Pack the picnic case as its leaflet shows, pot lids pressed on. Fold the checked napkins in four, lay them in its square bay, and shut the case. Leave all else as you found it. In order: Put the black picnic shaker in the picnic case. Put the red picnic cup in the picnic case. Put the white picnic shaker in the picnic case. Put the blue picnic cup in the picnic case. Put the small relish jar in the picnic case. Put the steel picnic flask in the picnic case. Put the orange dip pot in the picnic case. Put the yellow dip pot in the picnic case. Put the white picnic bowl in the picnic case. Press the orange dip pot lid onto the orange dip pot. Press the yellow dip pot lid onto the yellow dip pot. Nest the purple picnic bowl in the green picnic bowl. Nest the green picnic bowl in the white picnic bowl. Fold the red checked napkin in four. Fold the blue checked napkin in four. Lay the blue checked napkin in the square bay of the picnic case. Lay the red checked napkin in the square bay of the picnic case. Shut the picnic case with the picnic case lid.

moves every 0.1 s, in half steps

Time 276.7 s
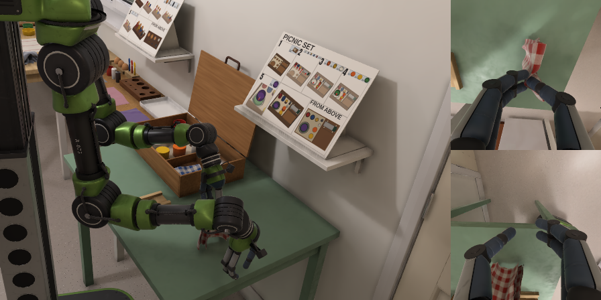C530 R535728483500600501425501433032t500475645i512524647m488524646e438683486 L513719541501600500560499420000t500510645i512496647m488497646e422680586

L492446549
L488454559
L485462564500502500500
L485464566
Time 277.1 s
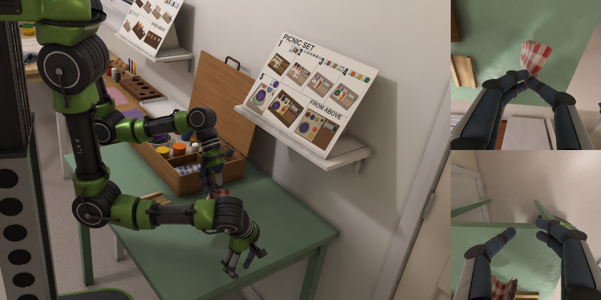C530 R535728483500600501425501433032t500475645i512524647m488524646e438683486 L511710552501600500560499420000t500510645i512496647m488497646e421680588

L486466569
L486466569502502502500
L487466567
L487464567500502502500
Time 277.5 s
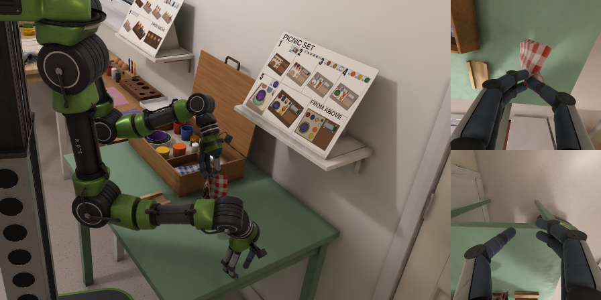C530 R535728483500600501425501433032t500475645i512524647m488524646e438683486 L509704565500600500559500419000t500510645i512496647m488497646e420681591

L487466567
L484466568500502500500
L484468568502502500500
L484470570502502500500
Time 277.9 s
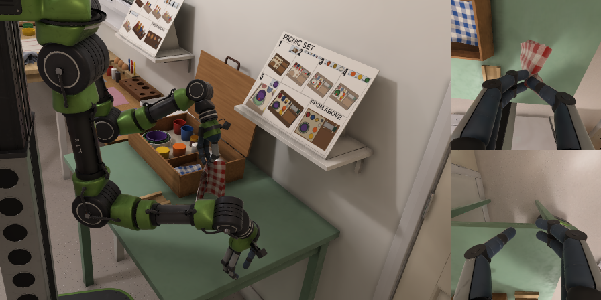C530 R535728483500600501425501433032t500475645i512524647m488524646e438683486 L507698576500600500558500419000t500510645i512496647m488497646e419681593

L482476570
L482480572500502500500
L480488571498500500500
L479492573498500500500
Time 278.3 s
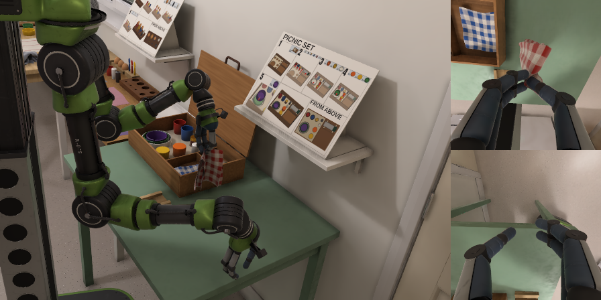C530 R535728483500600501425501433032t500475645i512524647m488524646e437683486 L505695589500600499558499418000t500510645i512496647m488497646e419681596

L477496573498500500500
L477496573
L477496573498500498500
L477496573
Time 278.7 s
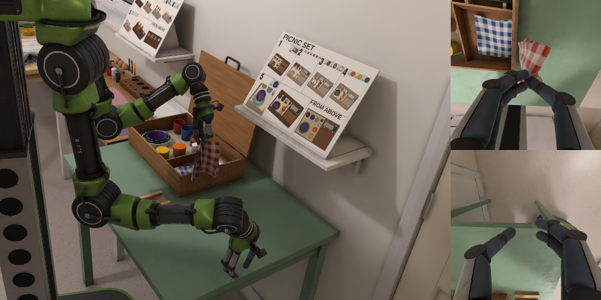C530 R535728483500600501425501433032t500475645i512524647m488524646e437683486 L501694602501600498558497418000t500510645i512496647m488497646e417681599

L477496573498500498500
L477496573
L477496573498500500500
L477496573498500500500
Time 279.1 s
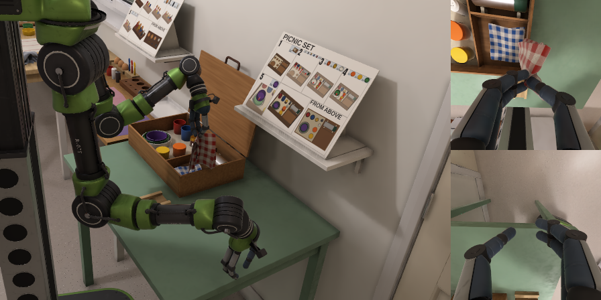C530 R535728483500600501425501433032t500475645i512524647m488524646e437683486 L497694617502600496557495418000t500510645i512496647m488497646e417681602

L477498573498500500500
L478502571498500498500
L483516562498500498500
L488536549496500497500
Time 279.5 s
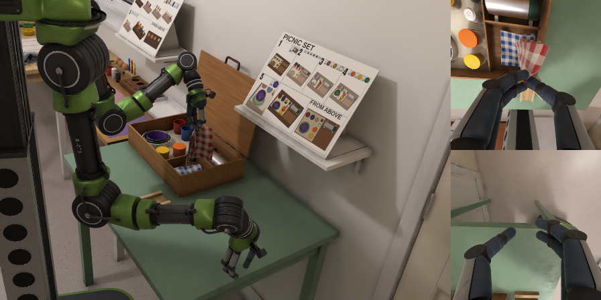C530 R535728483500600501425501433032t500475645i512524647m488524646e438683486 L494695629504600494557493418000t500510645i512496647m488497646e418681605

L497554526495500497500
L505564503491500494500
L514562482486500489500
L520558469481500484500
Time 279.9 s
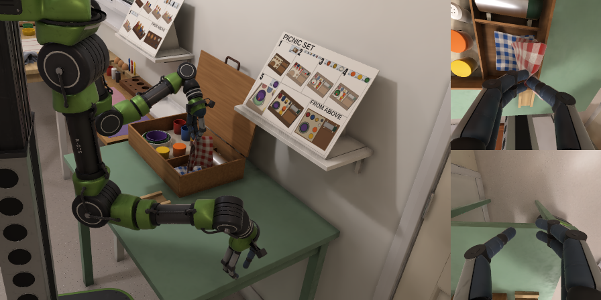C530 R535728483500600501425501433032t500475645i512524647m488524646e437683486 L496706629508599487557485419000t500510645i512496647m488497646e415681604

L521544465477500481500
L520532469477500481500
L515520476482500486500
L509514484488500489500
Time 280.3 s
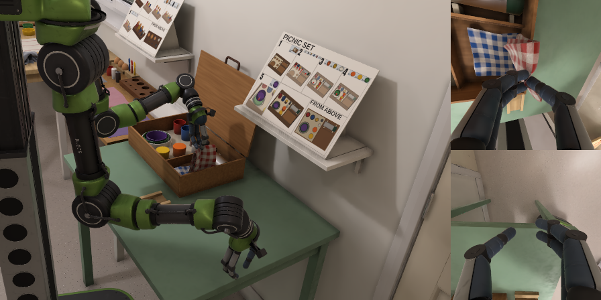C530 R535728483500600501425501433032t500475645i512524647m488524646e437683486 L499712624517595475555470422000t500510645i512496647m488497646e412682603

L506506491
L501502494496500497500
hold
hold
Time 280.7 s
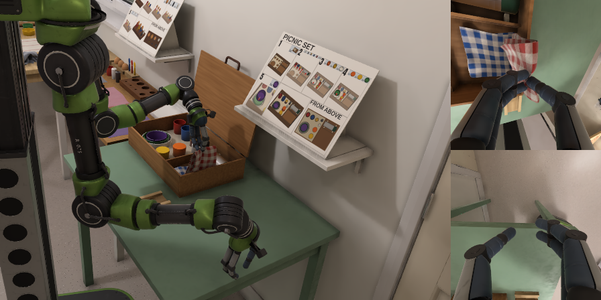C530 R535728483500600501425501433032t500475645i512524647m488524646e438683486 L500713623519594472554466423000t500510645i512496647m488497646e411682602

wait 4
L500502498498500498500
L503508495
L508514491496500497500
L510520490496500497500
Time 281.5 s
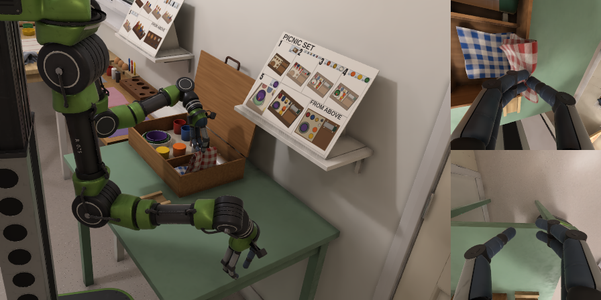C530 R535728483500600501425501433032t500475645i512524647m488524646e438683486 L501714622520594471554465423000t500510645i512496647m488497646e411682602

L508526491
L505530495498500498500
L497530504
L489530512502500498500
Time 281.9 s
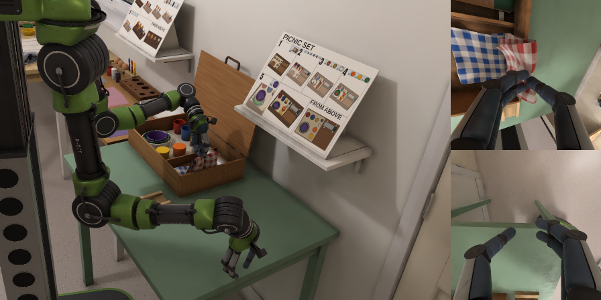C530 R535728483500600501425501433032t500475645i512524647m488524646e438683486 L503719621521593470553463424000t500510645i512496647m488497646e411682602

L484526519504500501500
L481524523505500503500
L481520525505500503500
L479518524505500503500
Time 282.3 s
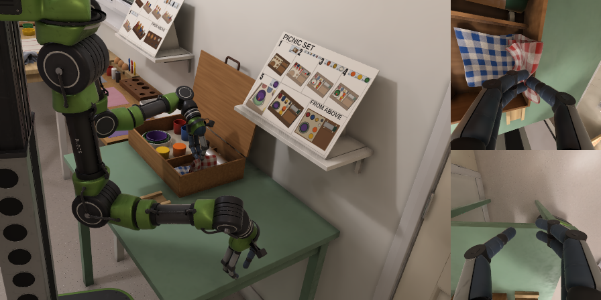C530 R535728483500600501425501433032t500475645i512524647m488524646e437683486 L500724625520594472554466423000t500510645i512496647m488497646e410682602

L479518524505500505500
L479520524507500505500
L481520525507500505500
L481522525507500505500
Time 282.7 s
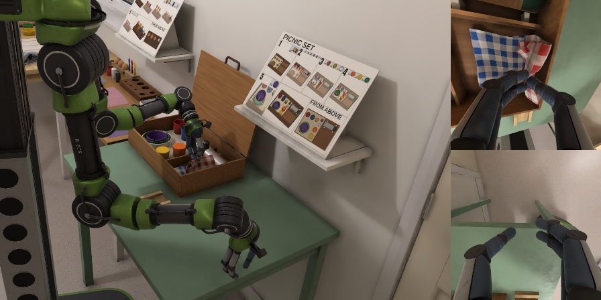C530 R535728483500600501425501433032t500475645i512524647m488524646e438683486 L496728630517596476555470422000t500510645i512496647m488497646e410682602

L481522523509500506500
L481522523509500506500
L481522523509500506500
L481522523509500506500
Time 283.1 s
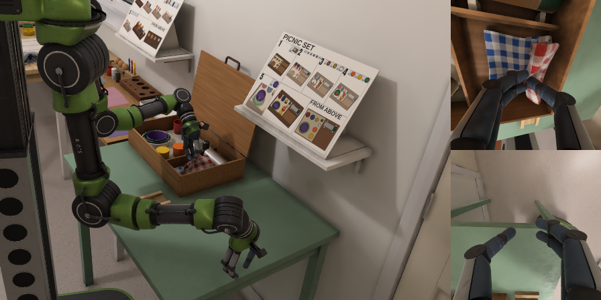C530 R535728483500600501425501433032t500475645i512524647m488524646e438683486 L493733634514597481556476420000t500510645i512496647m488497646e410682603

L483522523509500506500
L484524521509500506500
L484524521511500508500
L484524521511500508500
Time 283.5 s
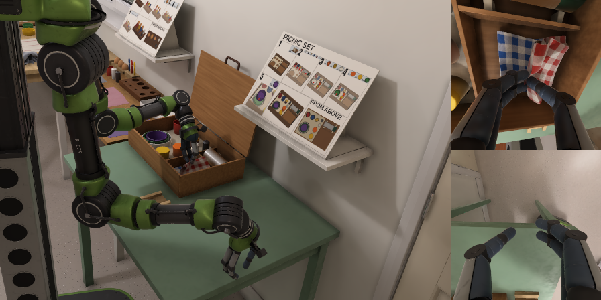C530 R535728483500600501425501433032t500475645i512524647m488524646e438683486 L490737639510599486556483419000t500510645i512496647m488497646e410682603

L484524521511500506500
L484526521511500506500
L484526519511500508500
L484524519511500508500
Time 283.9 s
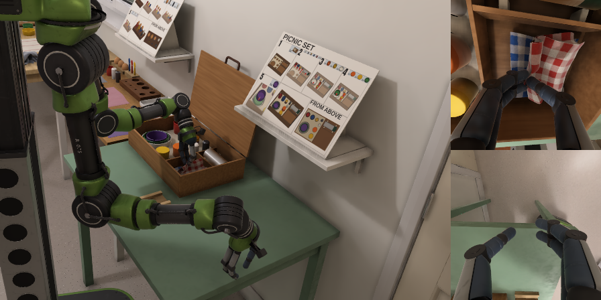C530 R535728483500600501425501433032t500475645i512524647m488524646e438683486 L487742643505600493557491418000t500509645i512496647m488497646e410682603

L486522518511500506500
L487518514509500506500
L490514510507500505500
L493510507505500503500
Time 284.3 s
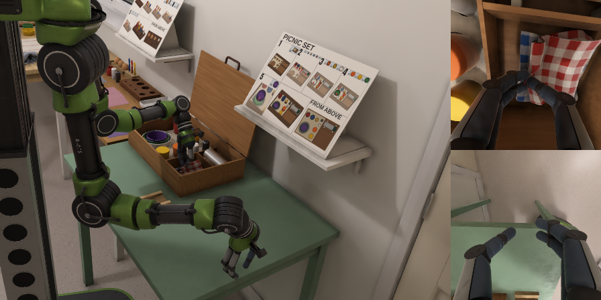C530 R535728483500600501425501433032t500475645i512524647m488524646e438683486 L485746645501600498557498418000t500509645i512496647m488497646e411682604

hold
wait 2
Lt500485493
Lt500491495i500506496m500505497
Lt500503499i500493499m500492500
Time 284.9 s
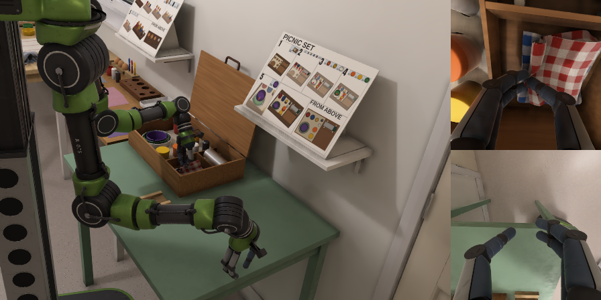C530 R535728483500600501425501433032t500475645i512524647m488524646e438683486 L485747646500600500557500418000t500510645i512496646m488497646e410682603

Lt500511500i500484500m500484500
Lt500513501i500483501m500483501
Li500488501m500489501
Lt500504501i500495501
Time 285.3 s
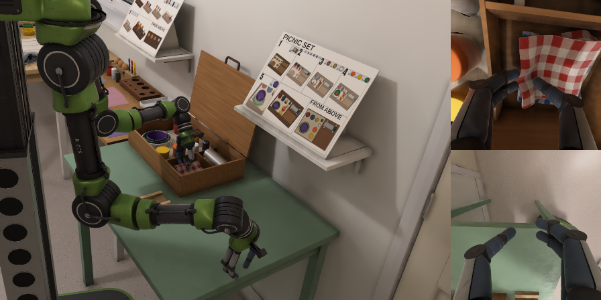C530 R535728483500600501425501433032t500475645i512524647m488524646e438683486 L485747646500600500557500418023t500521645i512481647m488481646e410682603

Li500499500
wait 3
L498490502
L498480502
L498470502
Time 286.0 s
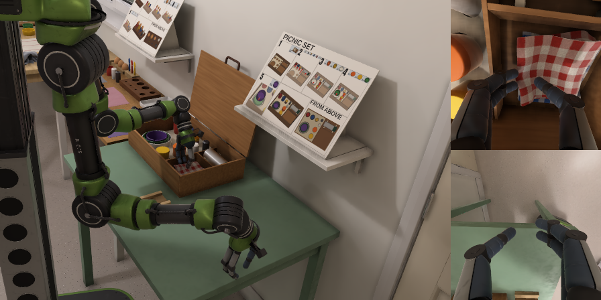C530 R535728483500600501425501433032t500475645i512524647m488524646e438683486 L485746646500600500557500418025t500522646i512480647m488480647e410682603

L498464502
L502456502
L507450505
L522450513
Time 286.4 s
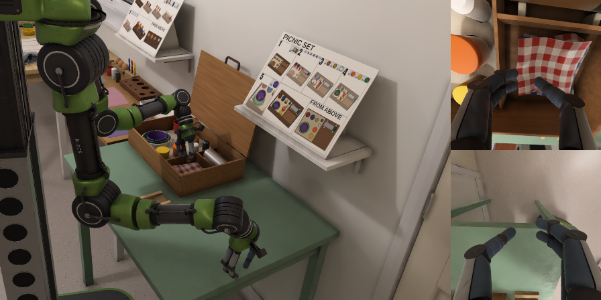C530 R535728483500600501425501433032t500475645i512524647m488524646e438683486 L485739647501600500557500418025t500522646i512480647m488480647e411682604

L537454520
L550462526
L557468530
L556474527
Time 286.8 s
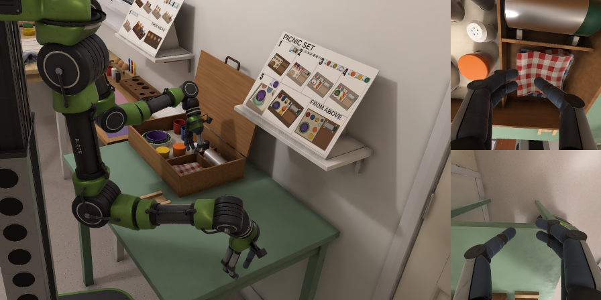C530 R535728483500600501425501433032t500475645i512524647m488524646e438683486 L494731651500600500557500418025t500522646i512480647m488480647e418680610

L550478524
L543482521
L537484518
L530486514
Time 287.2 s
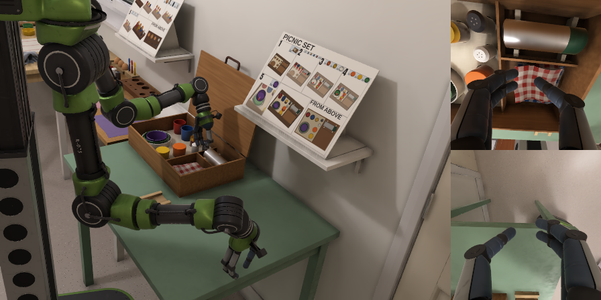C530 R535728483500600501425501433032t500475645i512524647m488524646e437683486 L502727655500600500557500418025t500522646i512480647m488480647e425677615

L524488511
L515490507
hold
hold
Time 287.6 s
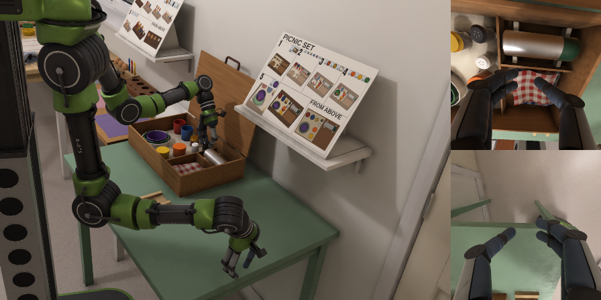C530 R535728483500600501425501433032t500475645i512524647m488524646e437683486 L506726657500600500557500418025t500522646i512480647m488480647e428676617

hold
L493500495502500500500t500495500i500504500m500504500
L488502487504500503500t500494500i500505500m500505500
L483504482505500505500t500494500i500505500m500505500
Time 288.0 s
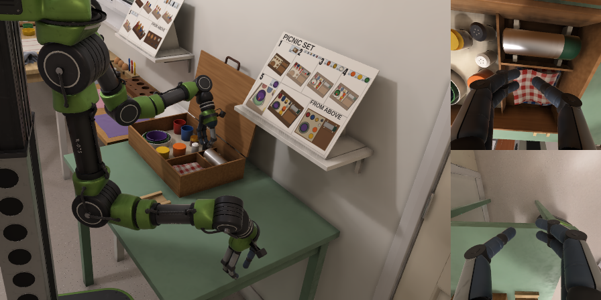C530 R535728483500600501425501433032t500475645i512524647m488524646e437683486 L505726656499600501557501418017t500518646i512483647m488483647e428676616

L478506479507500505500t500494500i500505500m500505500
L475506474509500506500t500495500i500505500m500505500
L471508472511500508500t500498499i500501499m500501499
L466510465515500509500t500493497i500505498m500505498
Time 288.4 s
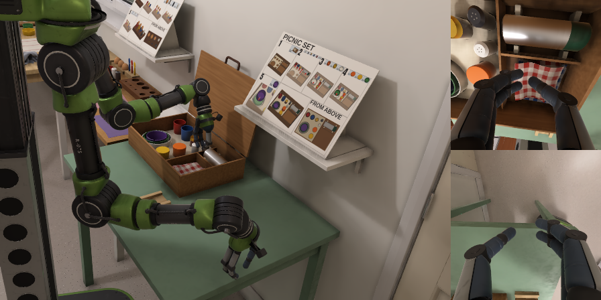C530 R535728483500600501425501433032t500475645i512524647m488524646e437683486 L500728651495600507557509418008t500512645i512487646m488487646e424678612

L459512459516500511500t500497499i500502500m500502500
L455514452518500514500t500494498i500504499m500504499
L449516447520500514500t500492497i500506498m500507498
L449524447520500514500t500492497i500507498
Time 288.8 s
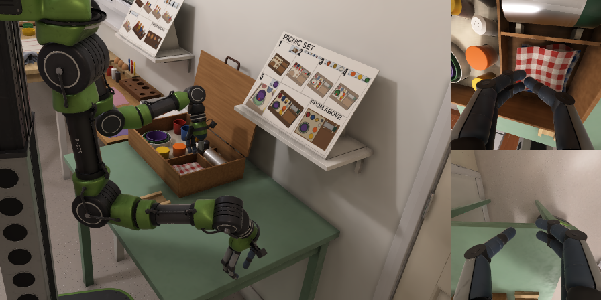C530 R535728483500600501425501433032t500475645i512524647m488524646e437683486 L492731643487597519556523420000t500504642i512493644m488493645e416681604

L453532452520500514500t500506503i500498502m500498502
L461542462518500514500
L469548469516500511500
L478550477513500509500
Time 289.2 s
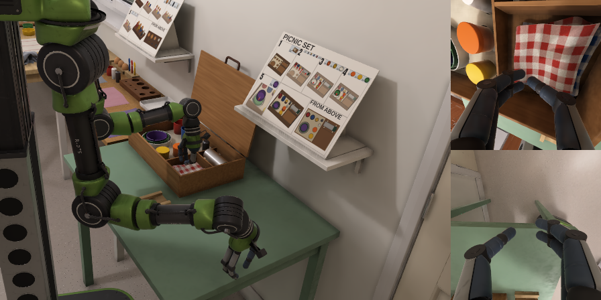C530 R535728483500600501425501433032t500475645i512524647m488524646e438683486 L485738637480593530553536423003t500511646i512490647m488490647e409682598

L483546484509500506500t500501500m500499500
L485538493505500505500
L486530499504500503500
L487524505
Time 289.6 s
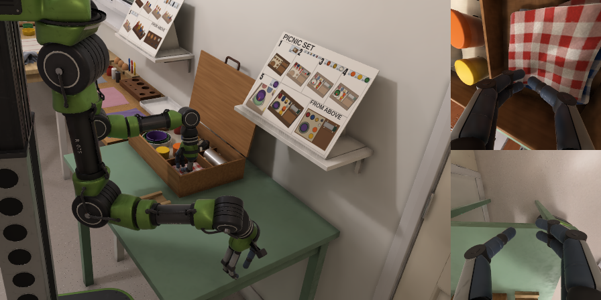C530 R535728483500600501425501433032t500475645i512524647m488524646e438683486 L482745636477591533552540425004t500511645i512490647m488490647e407683597

L488518508
L493510507
L495504503
L498500502
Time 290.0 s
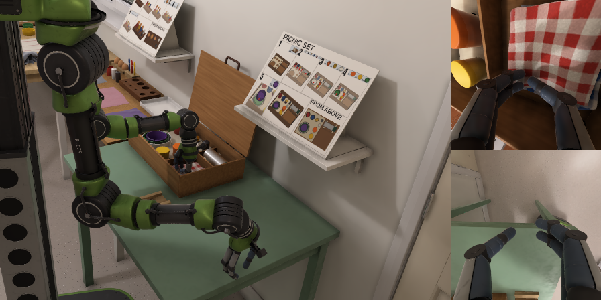C530 R535728483500600501425501433032t500475645i512524647m488524646e438683486 L481747637477591533552540425004t500511645i512490647m488490647e406683597

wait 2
L498500502
hold
L495502505
L493504507502500500500
L490504508
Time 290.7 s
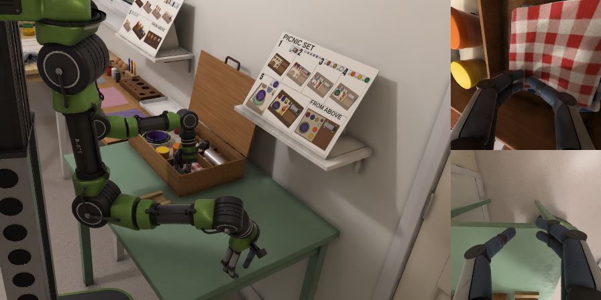C530 R535728483500600501425501433032t500475645i512524647m488524646e438683486 L481748638477591533552541425004t500511645i512490647m488490647e406683597

L490504510
L492502511
L492500511
L490498510
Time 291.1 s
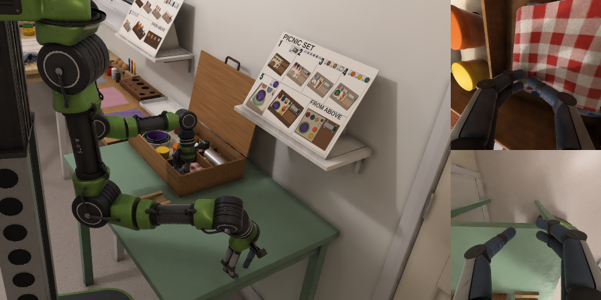C530 R535728483500600501425501433032t500475645i512524647m488524646e438683486 L480748639477591534552541425004t500511645i512490647m488490647e406683597

L489498512
L489498512
L492498511
L490498510
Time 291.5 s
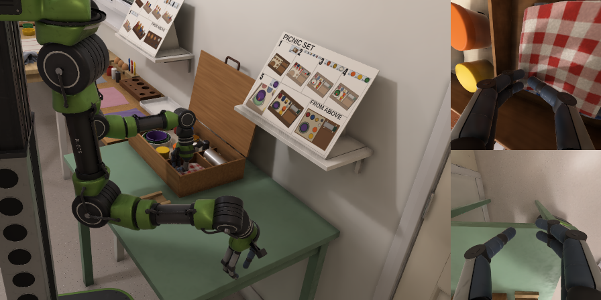C530 R535728483500600501425501433032t500475645i512524647m488524646e438683486 L478748642477591534552541425004t500512645i512490647m488490647e405683597

L490498510
L490498510
L492496511
L494496509
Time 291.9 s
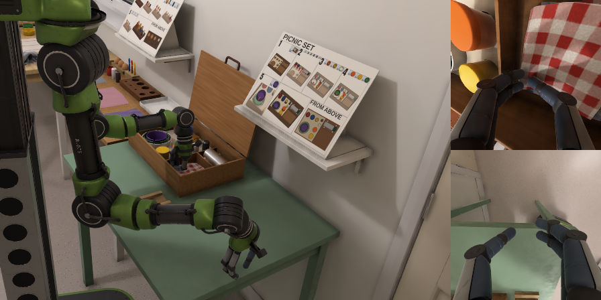C530 R535728483500600501425501433032t500475645i512524647m488524646e438683486 L476748643477591534552541425004t500512645i512490647m488490647e405683597

L495496507
hold
hold
hold
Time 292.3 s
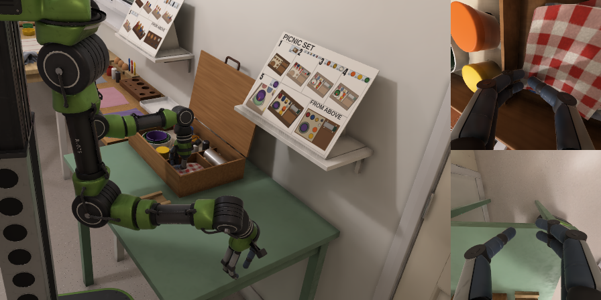C530 R535728483500600501425501433032t500475645i512524647m488524646e438683486 L476748644477591534552541425004t500512645i512490647m488490647e405683597

L498490500498500498500
L498480500496500497500
L498470500495500497500
L498466500493500496500
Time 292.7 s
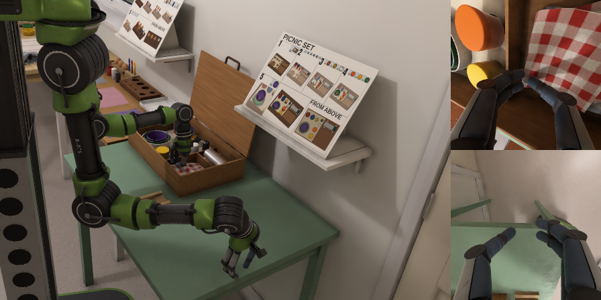C530 R535728483500600501425501433032t500475645i512524647m488524646e438683486 L476744644478592532553538424004t500512645i512490647m488490647e404683597

L498458500493500495500
L498452500491500494500
L497442495489500492500
L496438491485500491500
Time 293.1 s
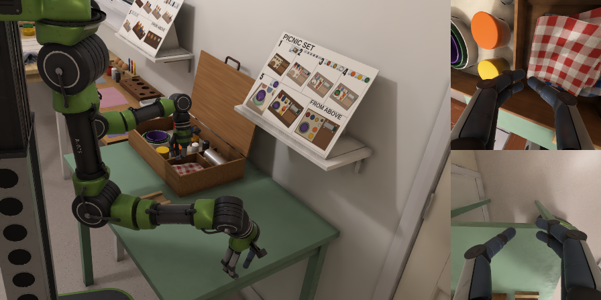C530 R535728483500600501425501433032t500475645i512524647m488524646e438683486 L476735644482595526554531422004t500512645i512490647m488490647e404683597

L492440478482500486500
L487448465476500485500
L485462454477500483500
L485472452476500485500
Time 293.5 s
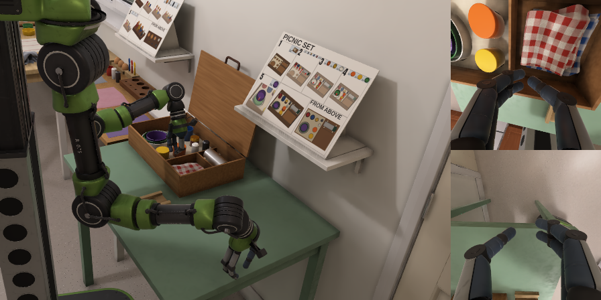C530 R535728483500600501425501433032t500475645i512524647m488524646e438683486 L474726637492599513556515419005t500512645i512490647m488490647e401683595

L486482456480500486500
L487486463482500488500
L488490469485500491500
L491490476489500492500
